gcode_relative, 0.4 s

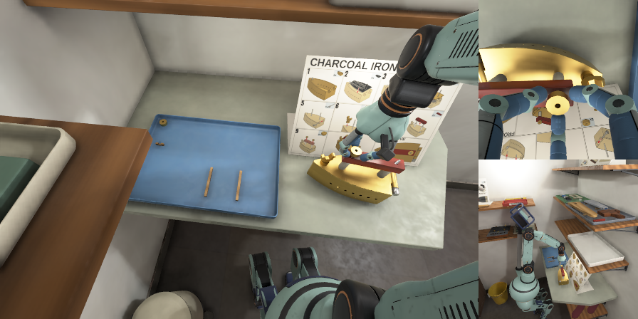R 302 -123 161, 0 -1 -100, 80 60 -1, 31, tips 0 -23 147, 20 11 147, -20 12 147. Base. Head -7 59. Camera 48 202 597, 51 -6 -86, -11 -99 0

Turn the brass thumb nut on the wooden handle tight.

G91 G1 X0.0 Y0.0 Z0.0 A0.2 B0.4 C47.7 S30.6
